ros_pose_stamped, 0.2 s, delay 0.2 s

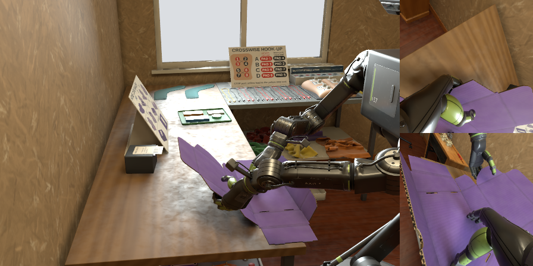R 466 -29 774, 3 1 -100, 81 59 3, 96, tips 16 -13 123, 21 106 124, 4 109 125, -13 107 122, -28 104 102. L 652 130 868, 25 -95 -18, -45 -28 85, 37, tips 15 -21 125, 21 -73 125, 4 -73 125, -13 -73 121, -28 -75 110. Base. Camera 802 1171 1447, -8 -93 -36, -100 9 -2
right_pose: {position: {x: 0.4663, y: -0.0290, z: 0.7743}, orientation: {x: 0.452, y: 0.892, z: 0.012, w: 0.011}}
right_gripper: {position: 0.0960}
right_thumb: {thumb_x: 0.0157, thumb_y: -0.0127, thumb_z: 0.1228}
right_index: {index_x: 0.0209, index_y: 0.1058, index_z: 0.1241}
right_middle: {middle_x: 0.0036, middle_y: 0.1094, middle_z: 0.1249}
right_ring: {ring_x: -0.0126, ring_y: 0.1068, ring_z: 0.1217}
right_little: {little_x: -0.0285, little_y: 0.1043, little_z: 0.1023}
left_pose: {position: {x: 0.6522, y: 0.1300, z: 0.8675}, orientation: {x: 0.762, y: -0.106, z: 0.246, w: 0.590}}
left_gripper: {position: 0.0366}
left_thumb: {thumb_x: 0.0148, thumb_y: -0.0212, thumb_z: 0.1247}
left_index: {index_x: 0.0209, index_y: -0.0727, index_z: 0.1254}
left_middle: {middle_x: 0.0040, middle_y: -0.0729, middle_z: 0.1252}
left_ring: {ring_x: -0.0126, ring_y: -0.0729, ring_z: 0.1213}
left_little: {little_x: -0.0276, little_y: -0.0753, little_z: 0.1097}
base: {forward: 0.0000, left: 0.0000, turn_left: 0.000}

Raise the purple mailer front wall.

right_pose: {position: {x: 0.4648, y: -0.0429, z: 0.7753}, orientation: {x: 0.449, y: 0.894, z: -0.002, w: 0.003}}
right_gripper: {position: 0.0943}
right_thumb: {thumb_x: 0.0155, thumb_y: -0.0028, thumb_z: 0.1258}
right_index: {index_x: 0.0210, index_y: 0.1061, index_z: 0.1236}
right_middle: {middle_x: 0.0038, middle_y: 0.1072, middle_z: 0.1258}
right_ring: {ring_x: -0.0125, ring_y: 0.1073, ring_z: 0.1211}
right_little: {little_x: -0.0280, little_y: 0.1042, little_z: 0.1025}
left_pose: {position: {x: 0.6533, y: 0.1300, z: 0.8664}, orientation: {x: 0.763, y: -0.106, z: 0.245, w: 0.589}}
left_gripper: {position: 0.0365}
left_thumb: {thumb_x: 0.0153, thumb_y: -0.0215, thumb_z: 0.1240}
left_index: {index_x: 0.0209, index_y: -0.0730, index_z: 0.1250}
left_middle: {middle_x: 0.0040, middle_y: -0.0724, middle_z: 0.1256}
left_ring: {ring_x: -0.0126, ring_y: -0.0722, ring_z: 0.1210}
left_little: {little_x: -0.0276, little_y: -0.0744, little_z: 0.1088}
base: {forward: 0.0002, left: 0.0000, turn_left: 0.000}
